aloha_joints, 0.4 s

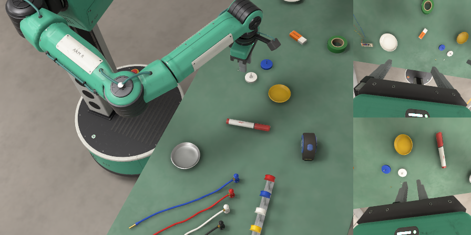R joints 82 19 -80 82 -98 97 -119, 650 -49 131, 0 0 -100, 0 -100 0, 25. L joints 82 39 -59 88 82 -116 46, 644 259 263, 0 0 -100, 0 -100 0, 110. Torso joints 640. Camera 948 -780 1149, -34 40 -85, 88 44 -15
[1.437, 0.673, -1.033, 1.538, 1.437, -2.017, 0.807, 1.00, 1.437, 0.336, -1.390, 1.427, -1.719, 1.685, -2.069, 0.23, 0.640]

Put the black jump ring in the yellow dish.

[1.437, 0.674, -1.033, 1.539, 1.437, -2.017, 0.808, 1.00, 1.377, 0.253, -1.436, 1.349, -1.779, 1.605, -2.062, 0.23, 0.640]
